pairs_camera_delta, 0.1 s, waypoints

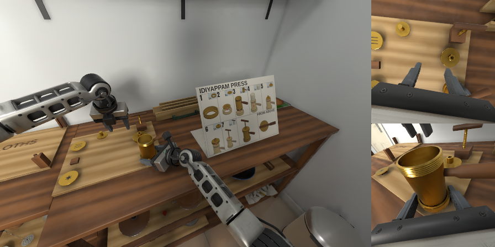R -152 130 578, -81 6 59, 47 -54 70, 69. L -274 16 567, -7 58 81, 97 -14 18, 56. Base. Camera 482, 0 -80 -61

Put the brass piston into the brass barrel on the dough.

R: position x=+1 y=+0 z=+0 rotation rx=+0.0 ry=-0.5 rz=-0.1 grip=-10 | L: position x=-88 y=-2 z=+49 rotation rx=+0.9 ry=+1.2 rz=+1.5 | base forward=+0 left=+0 turn_left=+0.0
